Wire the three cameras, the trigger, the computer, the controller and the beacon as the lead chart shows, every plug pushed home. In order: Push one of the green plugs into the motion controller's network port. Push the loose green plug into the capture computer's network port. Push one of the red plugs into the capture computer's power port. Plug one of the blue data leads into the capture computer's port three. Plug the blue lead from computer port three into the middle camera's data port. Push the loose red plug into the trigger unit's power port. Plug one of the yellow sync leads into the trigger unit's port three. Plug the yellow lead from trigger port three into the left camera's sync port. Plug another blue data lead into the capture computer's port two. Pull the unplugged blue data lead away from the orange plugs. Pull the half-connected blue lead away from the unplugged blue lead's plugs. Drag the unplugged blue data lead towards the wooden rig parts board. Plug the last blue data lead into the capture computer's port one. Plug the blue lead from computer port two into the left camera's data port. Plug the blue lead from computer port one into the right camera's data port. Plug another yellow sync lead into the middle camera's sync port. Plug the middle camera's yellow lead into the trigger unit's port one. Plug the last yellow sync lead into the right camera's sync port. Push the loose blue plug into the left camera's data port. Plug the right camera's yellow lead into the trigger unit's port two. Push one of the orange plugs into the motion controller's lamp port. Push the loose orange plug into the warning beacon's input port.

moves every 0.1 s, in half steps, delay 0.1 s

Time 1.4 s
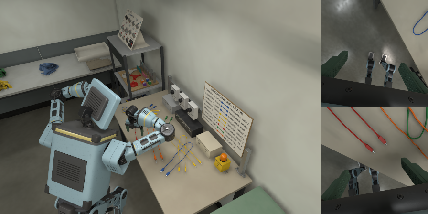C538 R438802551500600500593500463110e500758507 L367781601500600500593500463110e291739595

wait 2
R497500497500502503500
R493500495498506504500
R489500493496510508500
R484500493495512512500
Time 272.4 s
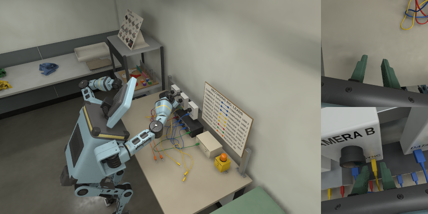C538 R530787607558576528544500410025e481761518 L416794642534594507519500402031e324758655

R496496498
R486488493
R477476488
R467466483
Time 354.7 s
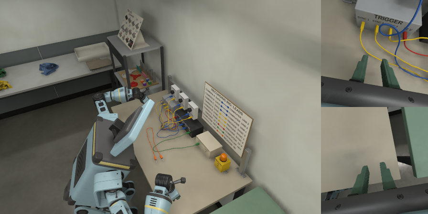C538 R510795417531594516545500411025e465767341 L467798644558576528543500410029e360762611

L495430426500522500500
L509458406500532500500
L520484394500538500500
L525498387498540501500
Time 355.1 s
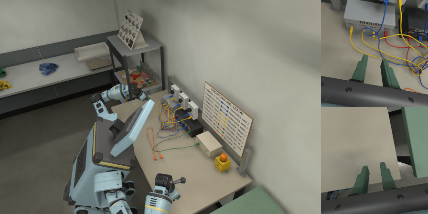C538 R510795417531594516545500411025e465768341 L467786628562576517526501403029e359763610

L525500387498540501500e516506510
L525500387499540498500e520510512
L523500388499540498500e527506514
L522502387498540501500e534506518
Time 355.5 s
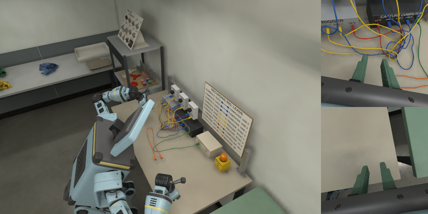C538 R510795417531594516545500411025e465768341 L472786604565576499497501400029e363764612

L522500387498540501500e547504521
L521500388499540498500e551504520
L521500388499540498500e559504520
L521500388500540500500
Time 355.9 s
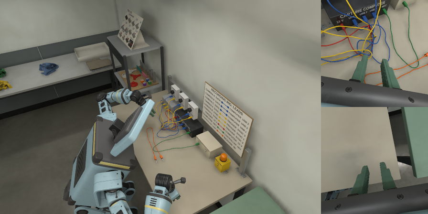C538 R510795417531594516545500411025e465767341 L476786580561576480468501405029e374765617

L519500389498538501500
L519500389497538500500
L519500389499540498500
L518500388500540500500
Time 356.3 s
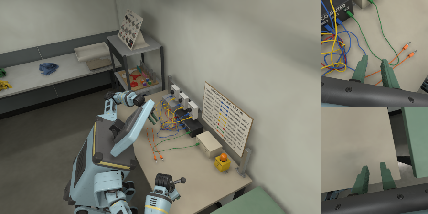C538 R510795417531594516545500411025e465768341 L479786556553576463443500418029e394766620

L516502389500540500500e614500498
L516512392500538500500
L517526396499538498500
L513558413498532501500
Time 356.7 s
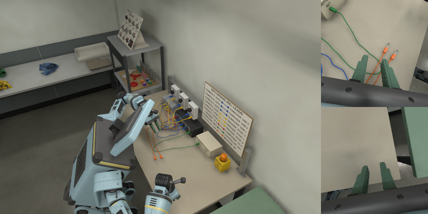C538 R510795417531594516545500411025e465767341 L483787532540577450421501438029e418768618

L511582433498524501500
L508594451499518498500e538540486
L506592464499514498500e523538491
L502572477500510500500
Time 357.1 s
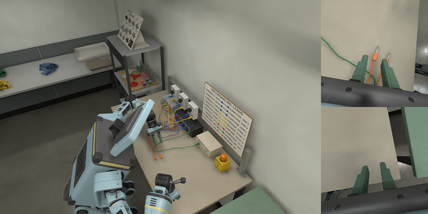C538 R510795417531594516545500411025e465768341 L485805519530576443412500453029e429776614

L501546486500506500500
L500520494
L499506498
L500500500
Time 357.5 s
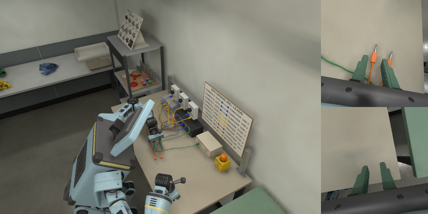C538 R510795417531594516545500411025e465768341 L485813516528576442410500457029e430779613

hold
L500502500
L502518496500502500500
L502534490500504500500
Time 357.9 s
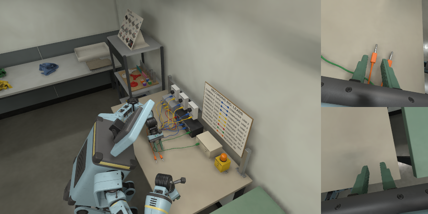C538 R510795417531594516545500411025e465768341 L485814515528576442410500457029e430780613

L504540486500504500500
L504538489502504499500
L502532490
L504526492
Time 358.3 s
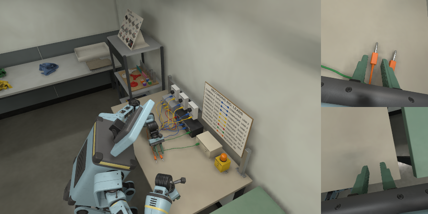C538 R510795417531594516545500411025e465768341 L486822513526577441409501460029e432784612

L504522492
L502518493
L500510497
L500504500
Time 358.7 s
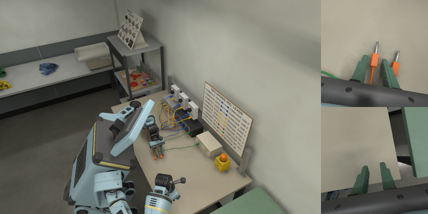C538 R510795417531594516545500411025e465768341 L486826512527576441409501460029e433786611

hold
L500502500501500502471
hold
hold
hold
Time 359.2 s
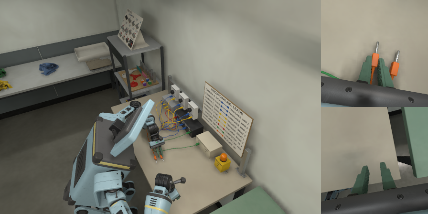C538 R510795417531594516545500411025e465768341 L486826512526577442409500460013e434786610

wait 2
L510484499500496500500
L520462499500492500500
L531432497500486500500e526466494
L543414495500480500500e536456490
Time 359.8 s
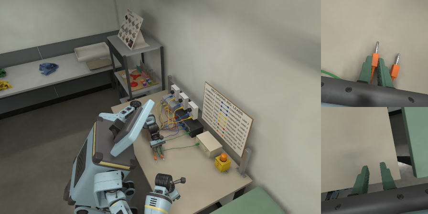C538 R510795417531594516545500411025e465768341 L488822511528577442410500457013e435785610

L551416496500474500500
L557432496500468500500
L557458496499464498500
L553482494499462498500
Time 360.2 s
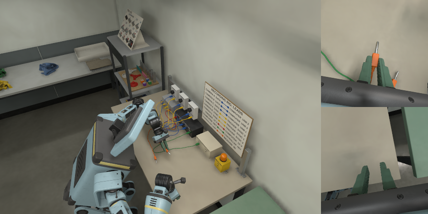C538 R510795417531594516545500411025e465768341 L500804510540577450421500438013e446776605

L550496497500462500500
L548500498500462500500
L548502498500462500500
L548502498502462499500e540492466
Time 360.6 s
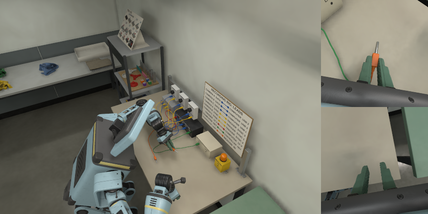C538 R510795417531594516545500411025e465768341 L510803510551577461439500421013e452776601

L548500498502462499500
L546498498500462500500
L546500498500462500500
L546502498500462500500
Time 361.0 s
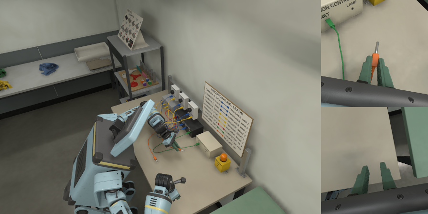C538 R510795417531594516545500411025e465768341 L520803509560577476463500407013e460775593

L546500498500462500500
L546500498502464499500
L544500499502464499500
L544500499500462500500e533488449
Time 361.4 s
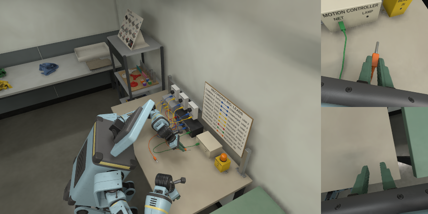C538 R510795417531594516545500411025e465768341 L531803509564577496494500400013e470775580

L544500499500462500500
L546502498500462500500
L547510497502462499500
L550520497502464499500
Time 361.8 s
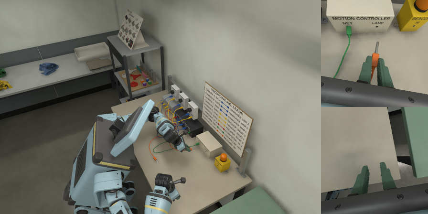C538 R510795417531594516545500411025e465768341 L541804508562577514522500403013e476773568

L556542497500470500500
L556558497500478500500
L541550496500486500500
L524530498e505508478
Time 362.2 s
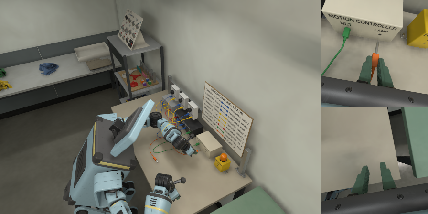C538 R510795417531594516545500411025e465768341 L553813508558577527542500409013e479778556

L510514499500498500500e502500490
hold
hold
hold
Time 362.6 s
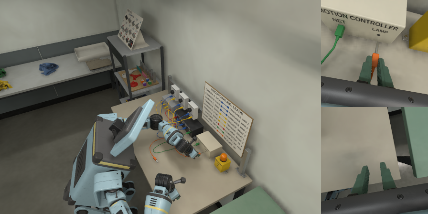C538 R510795417531594516545500411025e465768341 L555816507557577528544500410013e479778555

L510506505
L519514510
L520512512
L515506508499502498500
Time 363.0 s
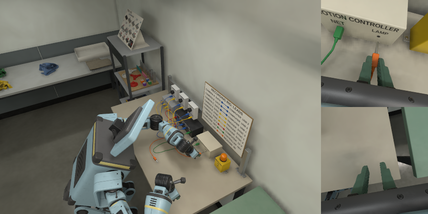C538 R510795417531594516545500411025e465768341 L557817509557577528544500410013e480779555

L514500507
L514500507
L514500507
L511500507
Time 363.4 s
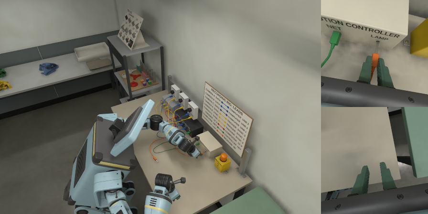C538 R510795417531594516545500411025e465768341 L560818510558577527543500410013e480779555

hold
L503500500
hold
hold
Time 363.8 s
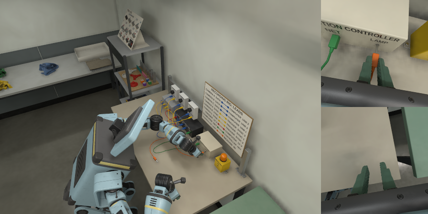C538 R510795417531594516545500411025e465768341 L561818511558577527543500410013e480779554

L510502505502500499500
L519502510
L526502512500500497500
L529504515502500496500
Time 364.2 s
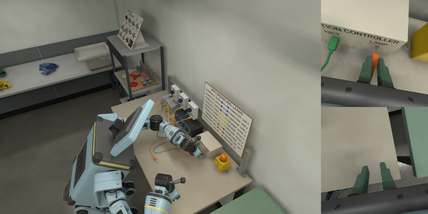C538 R510795417531594516545500411025e465768341 L563818512558576528543500410013e480779553

L529504515
L530504517502500496500
L524504513
hold
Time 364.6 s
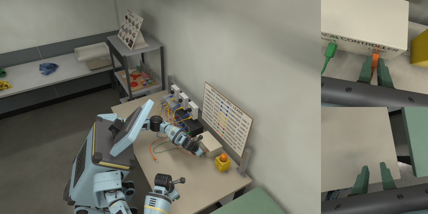C538 R509795417531594516545500411025e465768341 L566818513558576529544500410013e480779552

hold
L511502507
L505500503500500497500
L500500500500500500500e501492502
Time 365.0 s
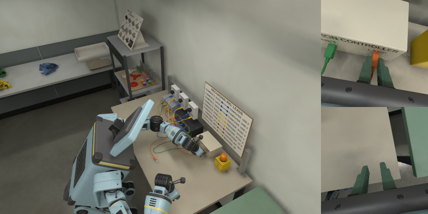C538 R510795417531594516545500411025e465768341 L566818513558576529544500410013e480779552

L499498498
L496498498
hold
hold
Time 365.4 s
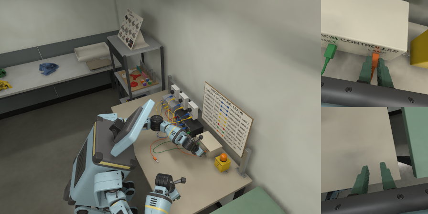C538 R510795417531594516545500411025e465768341 L566818513558576529544500410013e480778552

L497498497500500500516
hold
hold
hold
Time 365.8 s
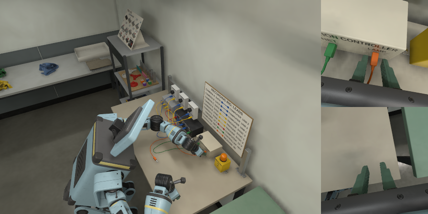C538 R510795417531594516545500411025e465768341 L566817513558576528544500410029e480778552

L498500501
L492492496
L482480491
L473470486
L466466484
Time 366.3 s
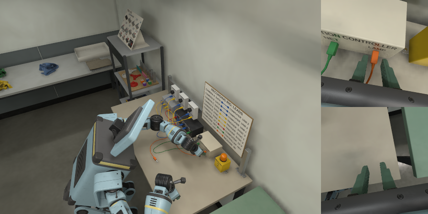C538 R510795417531594516545500411025e465768341 L563815511558576529544500410029e480777554

L473472486
L484482490
L493492495
hold
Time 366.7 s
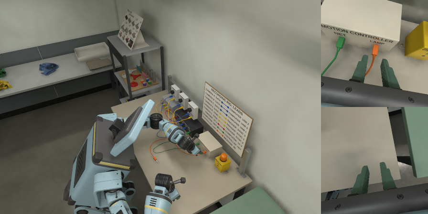C538 R510795417531594516545500411025e465768341 L558809509558576529544500410029e480775555

hold
hold
L497482500
L495458497
